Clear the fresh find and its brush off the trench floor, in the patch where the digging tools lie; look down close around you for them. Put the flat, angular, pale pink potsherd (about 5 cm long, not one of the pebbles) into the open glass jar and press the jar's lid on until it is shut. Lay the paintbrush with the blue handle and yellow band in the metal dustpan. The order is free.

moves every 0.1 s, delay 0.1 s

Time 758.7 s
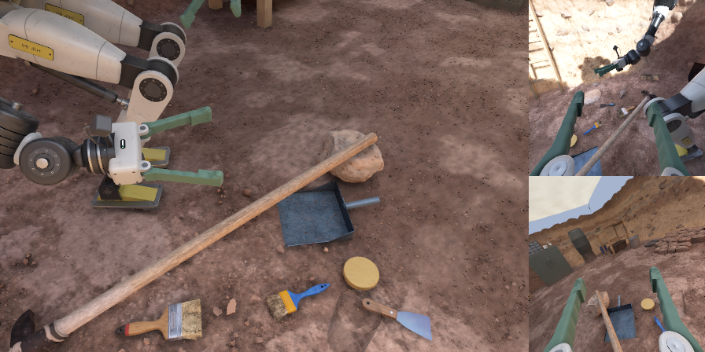C545 R480600370597507523520525405124e360529347 L469580461481529406409531528124e494520600

hold
R500502500 L500502500e496508503
R500508500e503506498 L500508500e489523509
R500515500e505512498 L500515500e486537512
R500521500e505517498 L500521500500500501500e486544512
R500526500e506521500 L500526500e485547510
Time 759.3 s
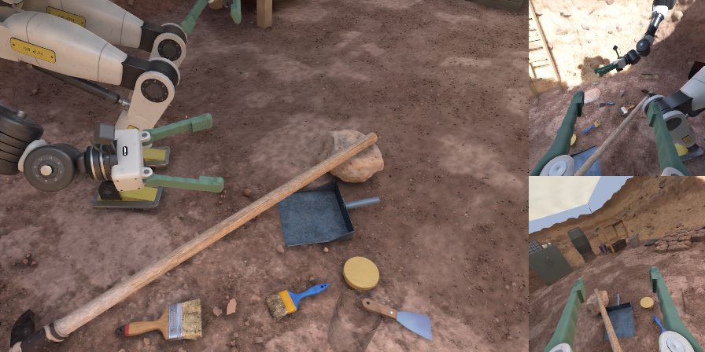C545 R480605370597507523520525405124e361531347 L468585461481529406409531528124e490529603

R500525500e505520501 L500524500e487543507
R500521500e504517500 L501521500e491536506
R500518500e503516500 L501519500e493532504
R501518500e503515500 L500518500e493531504
R501518500e503516500 L500518500e493531503
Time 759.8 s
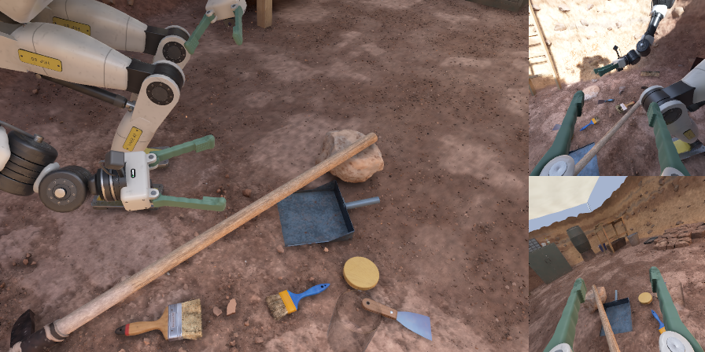C545 R480617370597507523520525405124e364542347 L469598461480529406409530528124e484551607

R500518500e504515500 L500518500e493530503
R500518500e504516500 L500518500e492529502
R500518500e503516500 L500518500500500499500e491529502
R500519500e504517501 L500519500e489531501
R500518500e504516500 L500517500e487530501
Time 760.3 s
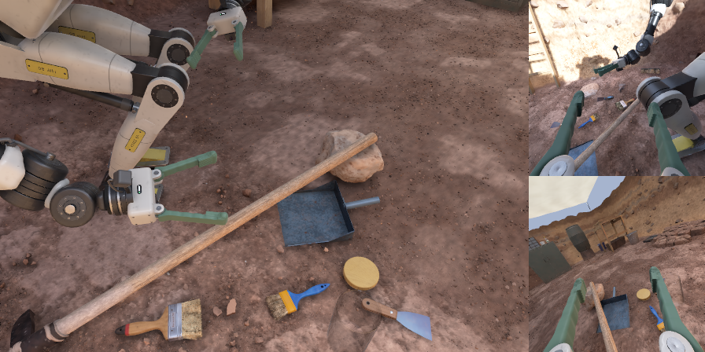C545 R480626370597507523520525405124e366551347 L469607461481529406409531528124e480568608

R500513500e503512499 L500513500e487527500
R500507500e502506499 L499507500e487519500
Le491509499
hold
hold
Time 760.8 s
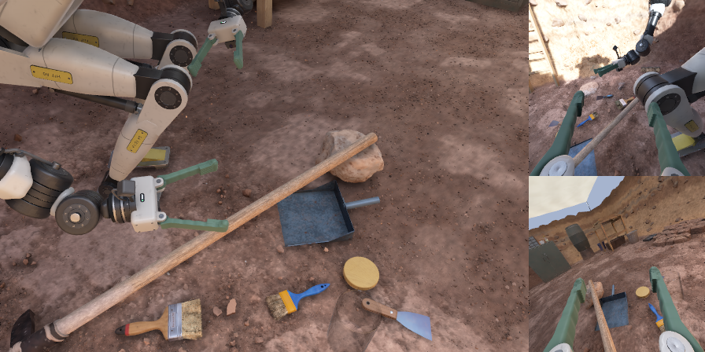C545 R480632370597507523520525405124e367556347 L468612461481529406409531528124e473580609

hold
R500507499499504501460
R501514498499508502460
R502520497498512504460
R502525496497515505460
R502526496498517505460
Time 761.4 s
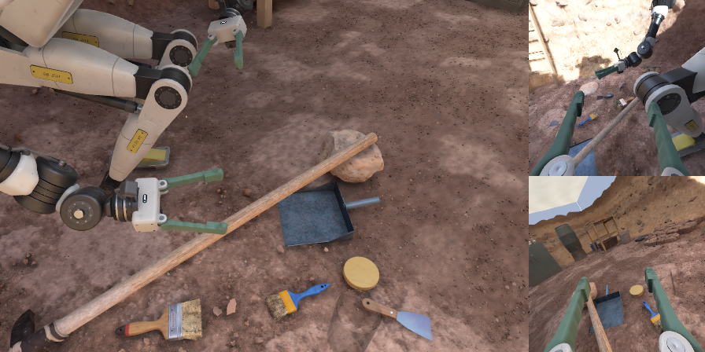C545 R480637369599510512509524403101e365561353 L469612461481529406409531528124e473580609

R502526496498518506460
R501525497498517507460
R501524496499517507467
R501524496500518506500
R501523496500518506500
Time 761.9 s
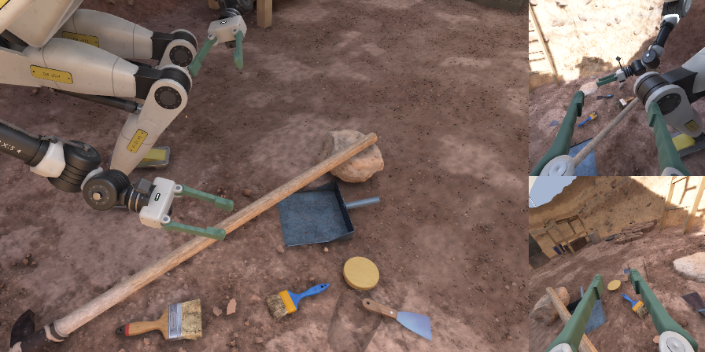C545 R481651367596521480476519405045e362574371 L469612461481529406409531528124e473580609

R500523497500517507500
R500524497501517507500
R501524496501518506500
R501524496501518506500
R500524497502518506500
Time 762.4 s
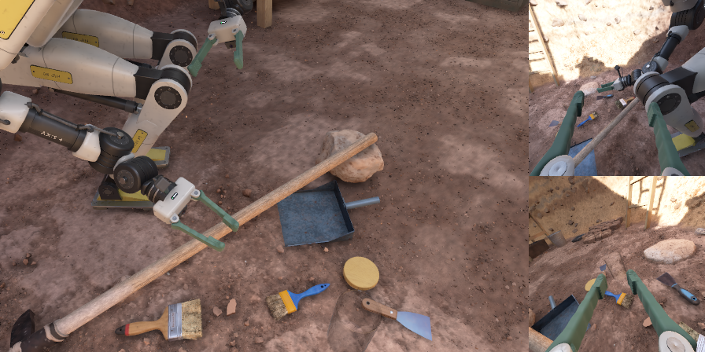C545 R482664365581531450444516419040e366587393 L469612461481529406409531528124e473580609

R500524497502517506500
R500524497503517506500
R500524497503518506500
R500524498503518505500
R500524498504518505500
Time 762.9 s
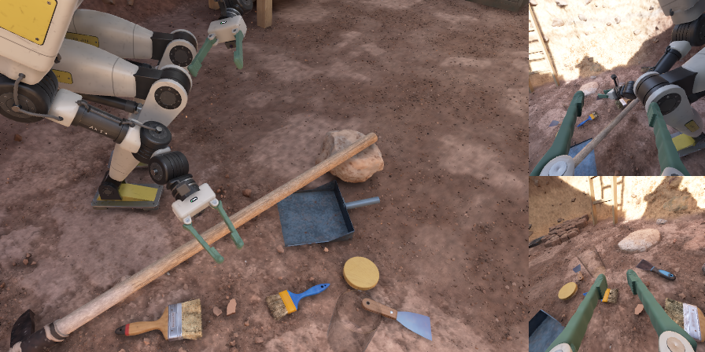C545 R481676363560540431422512439040e380599414 L469612461481529406409531528124e473580609

R499525498505518505500e539516522
R499525498505518505500e542516513
R500525498505517505500e544515509
R500525498505518504500e546513507
R500524498505518503500e548511508
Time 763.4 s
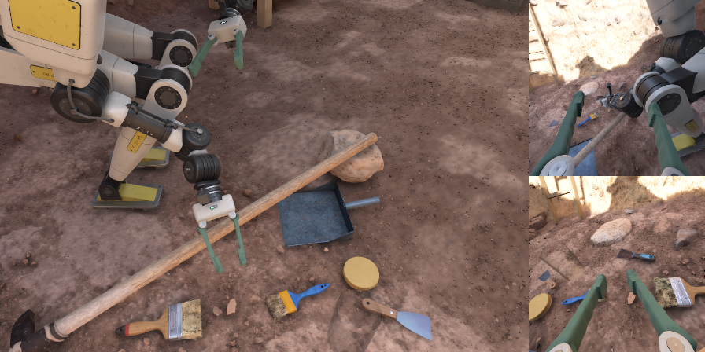C545 R481690362531550419405508469040e401607424 L469612461481529406409531528124e473580609

R500524498505518503500e548508507
R499525499506518503500e549506505
R500526499506517503500e551503501
R500526499506517503500e552500499
R500526499506518502500
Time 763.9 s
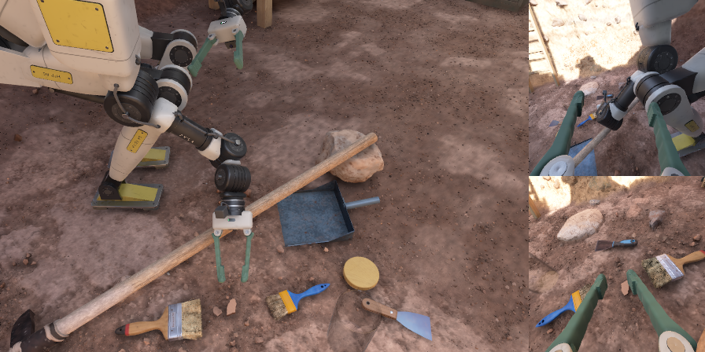C545 R481705361499559420400504505040e428611426 L469612461481529406409531528124e473580609

R500525500507517501500
R499524500506516501500
R499521500505513501500
R500516501504509500500
R499509502503505500500
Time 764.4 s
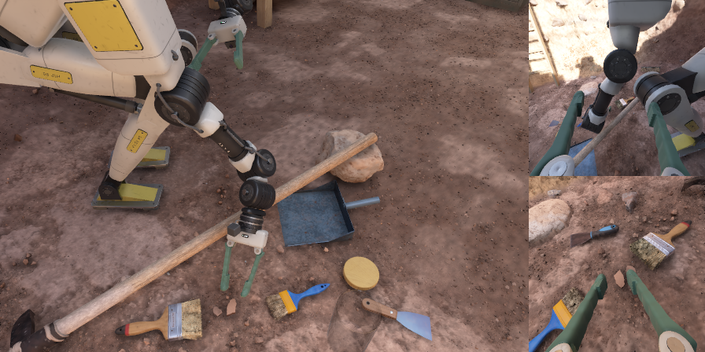C545 R481718361475566430406501534040e458608421 L469612461481529406409531528124e473580609

R500503500
hold
hold
R497505494501499500500
R495510488501497500500
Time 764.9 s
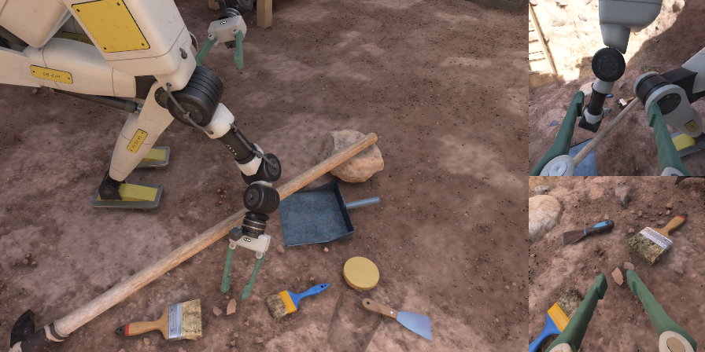C545 R481720361472568432408500539040e463607419 L469612461481529406409531528124e473580609

R496511488
R499511493500498500500e517495487
R500510496e515495490
R498510494501499499500
R502510496
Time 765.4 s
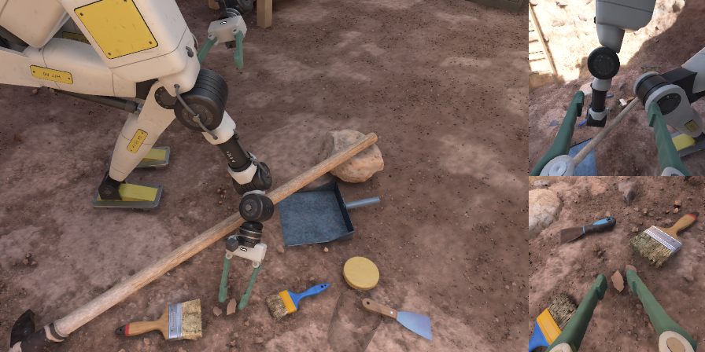C545 R479726357474568432406500535040e468605414 L469612461481529406409531528124e473580609

R499508498500500500500
R498504499499500501500
R498502499
hold
R500501500501500500490
